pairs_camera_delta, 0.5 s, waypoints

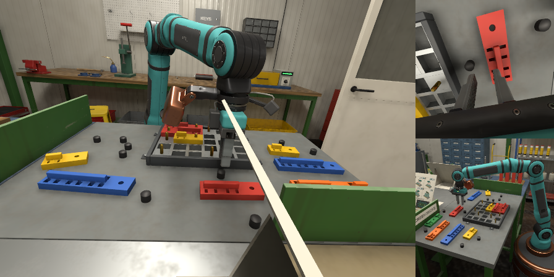R 40 45 465, -8 91 40, 6 40 -91, 29. Camera 303, 7 -92 -39

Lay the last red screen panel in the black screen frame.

position x=+16 y=+31 z=-19 rotation rx=-0.3 ry=+1.4 rz=+0.0
